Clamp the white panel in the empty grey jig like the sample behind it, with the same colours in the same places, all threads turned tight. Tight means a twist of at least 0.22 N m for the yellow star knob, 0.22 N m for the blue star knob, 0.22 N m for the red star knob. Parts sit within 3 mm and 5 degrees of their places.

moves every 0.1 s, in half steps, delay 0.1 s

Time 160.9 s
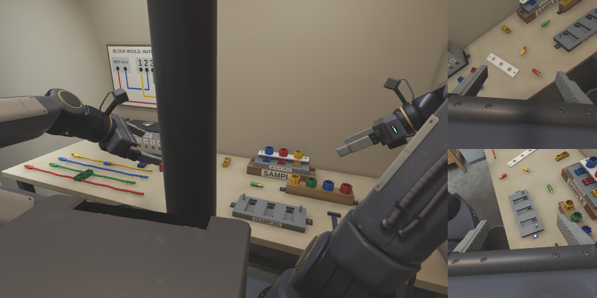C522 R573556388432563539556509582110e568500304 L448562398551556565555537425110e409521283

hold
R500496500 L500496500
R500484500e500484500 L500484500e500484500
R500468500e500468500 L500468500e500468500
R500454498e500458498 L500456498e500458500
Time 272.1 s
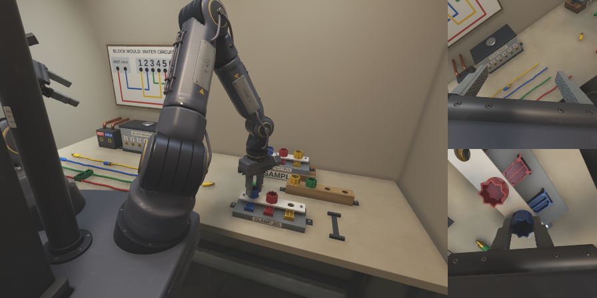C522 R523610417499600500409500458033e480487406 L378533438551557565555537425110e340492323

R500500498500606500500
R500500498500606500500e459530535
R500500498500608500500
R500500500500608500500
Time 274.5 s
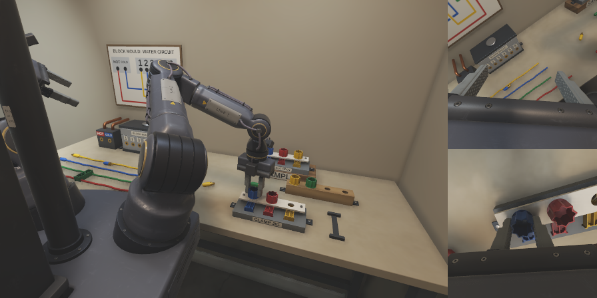C522 R523611417499600500586501449033e453520429 L378533438551556565555537425110e340492323

hold
hold
R502500500502498500500
hold
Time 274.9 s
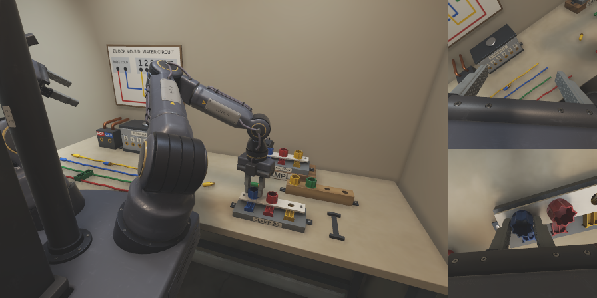C522 R523611418500600500586500448042e453520429 L378533438551556565555537425110e340492323

R500500498
R499500496500476500500
R500498498500434500500e505486495
R500498498500404500500
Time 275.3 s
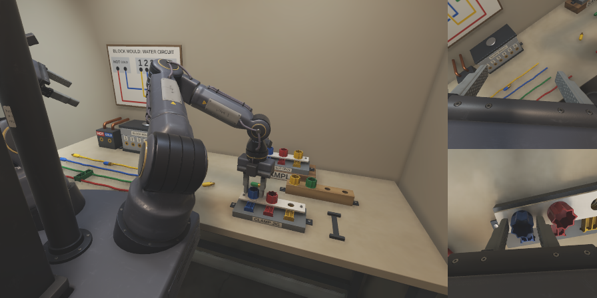C522 R523611417500600500592500460044e453520428 L378533438551556565555537425110e340492323

R500500498500394500500e511478492
R500500498500392500500
R502498498502392500500e515472490
R500498498502394500500
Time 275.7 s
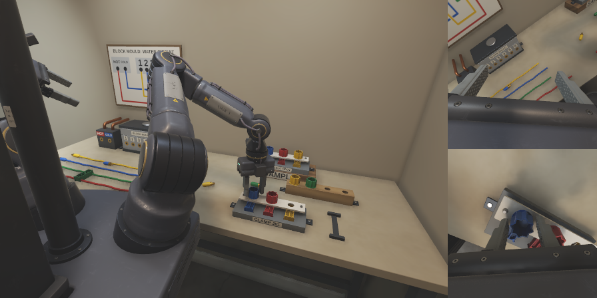C522 R523611418500600500594500535044e455515427 L378533438551556565555537425110e340492323

R500500498500394500500
R500500500500392500500e516472487
R502498498500392500500
R500498498500390500500e520470485
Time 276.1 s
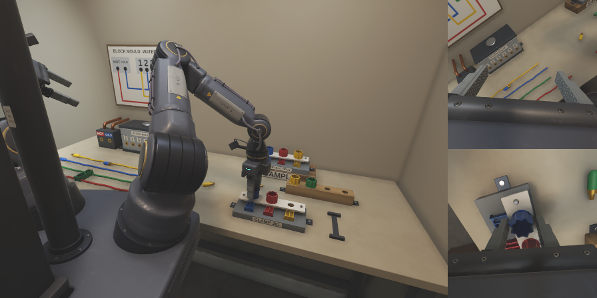C522 R523611418500600500542500591044e459508424 L378533438551556565555537425110e340492323

R500498498500394500500
R500500498500392500500e523468480
R500500498502392500500
R500498498502392500500e529468477
